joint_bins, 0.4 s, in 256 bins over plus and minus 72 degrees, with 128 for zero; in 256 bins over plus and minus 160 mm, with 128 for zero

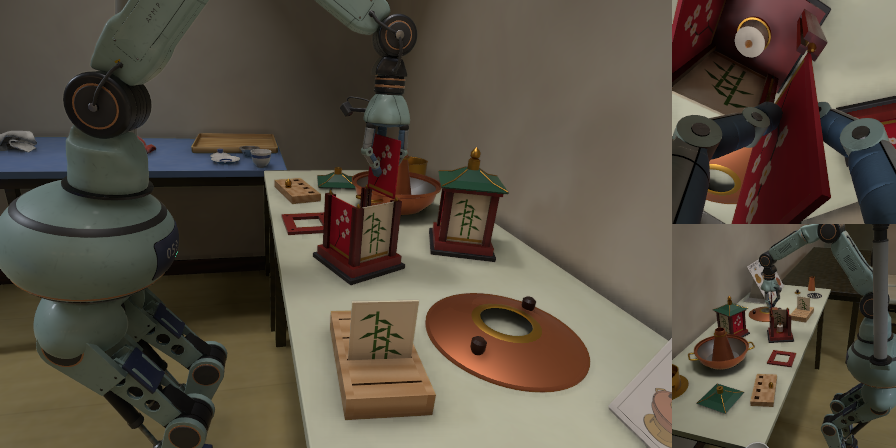R joints 1 22 92 -4 58 -28, 502 -25 201, -1 -6 -100, 87 48 -4, 1, tips 0 -10 147, 7 5 147, -6 5 147. Torso joints 247. Base. Camera 336 -851 411, 9 92 -37, 100 -7 5

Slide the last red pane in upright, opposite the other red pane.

128 129 129 128 127 128 0 128 128 128 128 128 128 128 128 128 128 128 128 128
